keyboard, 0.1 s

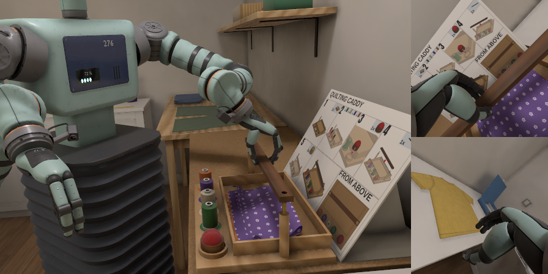R -206 229 393, 16 97 -20, 62 -26 -74, 45, tips 13 10 105, 18 68 105, 3 68 105. L 118 273 698, -1 100 -1, -100 -1 -5, 21, tips 13 -22 104, 18 -55 105, 3 -56 105. Base. Camera 424, -2 29 96, 100 7 0

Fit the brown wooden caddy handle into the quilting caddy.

L> f4 x15
